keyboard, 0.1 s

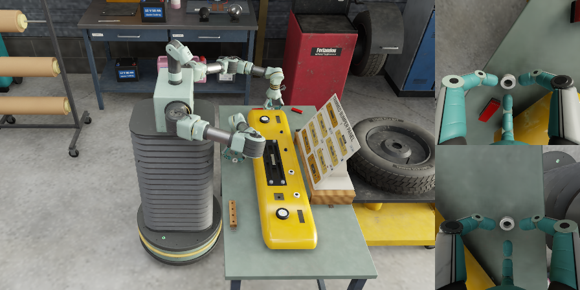R 118 1363 1492, 0 100 0, -72 0 70, 44, tips 0 -30 132, 26 15 132, -25 15 132. L 366 1374 1972, 0 100 0, 93 0 -37, 38, tips 0 28 132, 23 -13 133, -23 -13 132. Base. Camera 1382, 1 65 76, 100 -2 0

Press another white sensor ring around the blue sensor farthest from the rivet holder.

R> x1 L> f1 x8 index -1 1 0 middle 2 1 0
